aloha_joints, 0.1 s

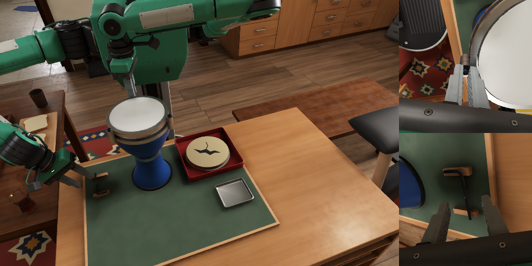R joints 94 68 -111 112 -67 56 27, 498 -259 70, -4 51 -86, 8 -86 -51, 43. L joints 119 10 -92 110 -62 84 -6, 389 -52 296, 0 0 -100, 97 -24 0, 8. Torso joints 564. Base. Camera 1113 7 753, -72 14 -68, 23 97 -4
[2.080, 0.178, -1.608, 1.923, -1.081, 1.468, -0.110, 0.07, 1.645, 1.182, -1.931, 1.962, -1.164, 0.976, 0.475, 0.39, 0.564, 0.000, 0.000, 0.000]

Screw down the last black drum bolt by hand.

[2.009, 0.176, -1.543, 1.919, -1.122, 1.537, -0.575, 0.00, 1.646, 1.183, -1.930, 1.963, -1.163, 0.978, 0.476, 0.39, 0.563, 0.000, 0.000, 0.000]
